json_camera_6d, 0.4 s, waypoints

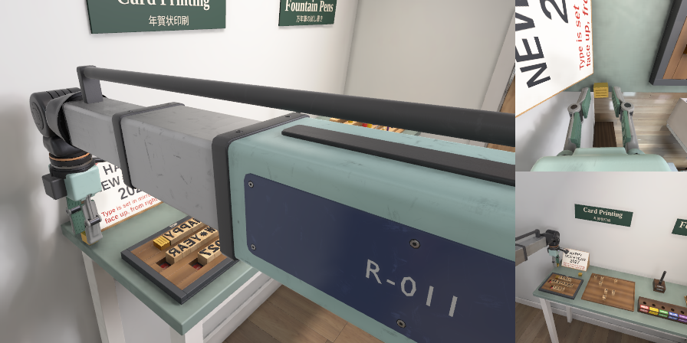R -321 109 652, -5 90 44, 81 29 -50, 36. Base. Camera 434, 5 -89 -44
{"arm": {"position": [-0.321, 0.109, 0.652], "rotation": [0.580, -0.337, 0.742, 0.813, 0.292, -0.504], "gripper": 0.036}, "base": [0.000, 0.000, 0.000]}

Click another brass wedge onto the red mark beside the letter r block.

{"arm": {"position": [-0.321, 0.109, 0.653], "rotation": [0.580, -0.344, 0.738, 0.813, 0.293, -0.503], "gripper": 0.000}, "base": [0.000, 0.000, 0.000]}
